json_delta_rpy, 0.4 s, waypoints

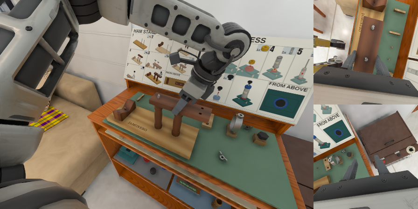R 434 -317 260, 51 -14 -85, -26 -97 0, 50. L 419 102 183, 2 38 -93, 100 -5 0, 53. Base. Camera 117 38 425, 70 34 -62, 44 -90 0

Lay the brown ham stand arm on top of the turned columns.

{"right": {"position": {"x": -0.1, "y": 0.0, "z": 0.0}}, "left": {"position": {"x": 0.1, "y": 0.1, "z": -5.4}, "grip": 0.39}, "base": {"forward": 0.1, "left": 0.0, "turn_left": 0.0}}
